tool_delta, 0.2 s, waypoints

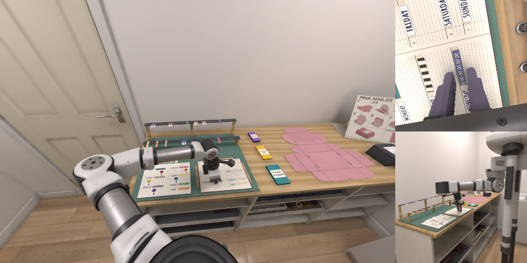R 89 600 364, 20 98 1, 9 -1 -100, 17. Base. Camera 1477, 0 63 78, 100 0 0

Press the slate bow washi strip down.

R494512503497479500500 B500500500
